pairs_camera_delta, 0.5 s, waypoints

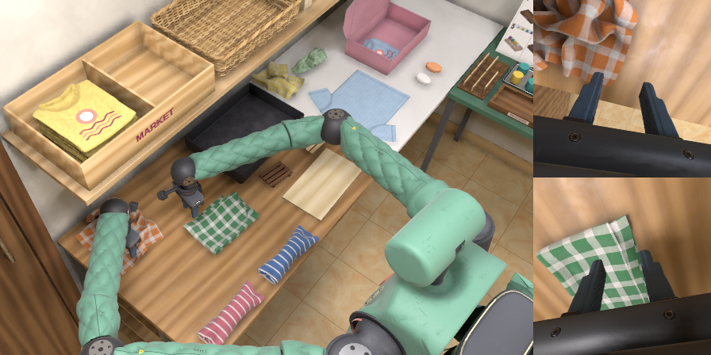R -256 108 1879, -3 61 80, -64 -62 45, 40. L -444 230 1776, -3 61 79, 83 46 -32, 42. Base. Camera 2474, 4 -61 -80

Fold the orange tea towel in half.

R: position x=-129 y=+51 z=-8 rotation rx=+0.0 ry=+1.5 rz=+2.4 | L: position x=-41 y=+30 z=+14 rotation rx=+0.2 ry=+5.2 rz=+6.8 | base forward=+0 left=+0 turn_left=-0.1
